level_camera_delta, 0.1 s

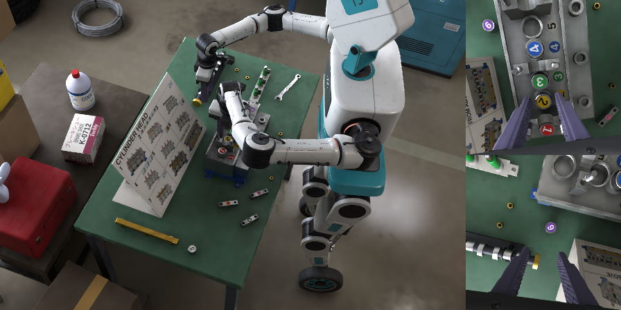R -32 1598 1356, 0 100 0, -25 0 -97, 50. L 48 1586 1140, 1 100 0, 94 0 -34, 42. Base. Camera 2517, 3 83 56, 100 -4 0

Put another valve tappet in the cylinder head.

R516523492500493501500 L500473499 B500500500
